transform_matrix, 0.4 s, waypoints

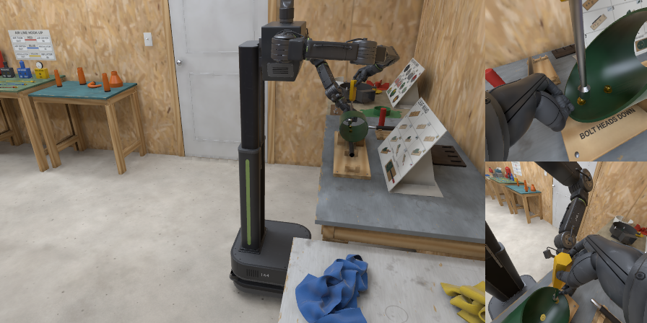R 378 134 1166, -49 -20 -85, -38 93 0, 11, tips 12 26 103, 13 61 104, 5 38 52, -9 36 47, -19 36 42. L 378 158 949, 1 -50 -86, -100 3 -3, 0, tips 17 -37 68, 16 -33 101, 5 -36 63, -9 -34 55, -19 -32 50. Base. Camera 270 -1672 1595, -23 87 -43, 97 24 -3
right matrix: -0.785 -0.375 -0.493 0.378 -0.318 0.927 -0.200 0.134 0.532 0.000 -0.847 1.166; gripper: 0.011; thumb: 0.012 0.026 0.103; index: 0.013 0.061 0.104; middle: 0.005 0.038 0.052; ring: -0.009 0.036 0.047; little: -0.019 0.036 0.042
left matrix: -0.038 -0.999 0.011 0.378 -0.864 0.028 -0.502 0.158 0.501 -0.028 -0.865 0.949; gripper: 0.000; thumb: 0.017 -0.037 0.068; index: 0.016 -0.033 0.101; middle: 0.005 -0.036 0.063; ring: -0.009 -0.034 0.055; little: -0.019 -0.032 0.050
base: 0.000 0.000 0.000

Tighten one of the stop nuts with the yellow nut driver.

right matrix: -0.784 -0.375 -0.495 0.377 -0.321 0.927 -0.194 0.135 0.531 0.007 -0.847 1.158; gripper: 0.000; thumb: 0.018 0.062 0.083; index: 0.021 0.017 0.079; ring: -0.009 0.036 0.046; little: -0.018 0.036 0.042
left matrix: -0.038 -0.999 0.011 0.378 -0.865 0.027 -0.501 0.158 0.500 -0.028 -0.865 0.947; index: 0.015 -0.038 0.103
